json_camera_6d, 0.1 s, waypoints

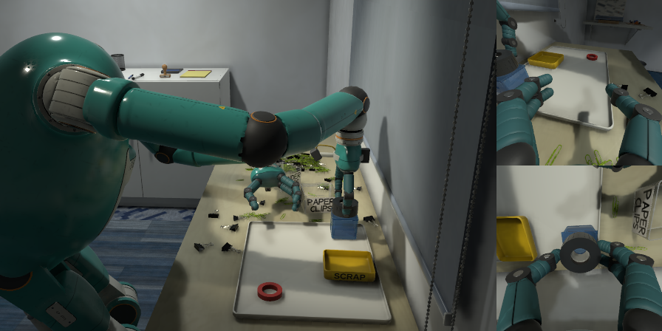R 222 87 1100, 1 94 34, 9 -34 94, 50, tips 0 -33 145, 12 33 146, -12 34 146. L 64 92 1143, 12 57 -81, -99 5 -10, 80, tips 0 49 145, 12 -48 147, -12 -48 147. Base. Camera 558, -2 -94 -35
{"right": {"position": [0.222, 0.087, 1.100], "rotation": [-0.996, -0.022, 0.085, 0.088, -0.341, 0.936], "gripper": 0.050, "thumb": [0.000, -0.033, 0.145], "index": [0.012, 0.033, 0.146], "middle": [-0.012, 0.034, 0.146]}, "left": {"position": [0.064, 0.092, 1.143], "rotation": [0.016, -0.818, -0.576, -0.993, 0.054, -0.104], "gripper": 0.080, "thumb": [0.000, 0.049, 0.145], "index": [0.012, -0.048, 0.147], "middle": [-0.012, -0.048, 0.147]}, "base": [0.000, 0.000, 0.000]}

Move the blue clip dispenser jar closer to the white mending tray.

{"right": {"position": [0.166, 0.081, 1.082], "rotation": [-1.000, 0.008, 0.013, 0.009, -0.342, 0.940], "gripper": 0.035, "thumb": [0.000, -0.012, 0.139], "index": [0.012, 0.016, 0.142], "middle": [-0.012, 0.016, 0.142]}, "left": {"position": [0.064, 0.091, 1.143], "rotation": [0.015, -0.818, -0.576, -0.993, 0.056, -0.106], "gripper": 0.080, "thumb": [0.000, 0.050, 0.145], "index": [0.012, -0.048, 0.147], "middle": [-0.012, -0.048, 0.147]}, "base": [0.000, 0.000, 0.000]}
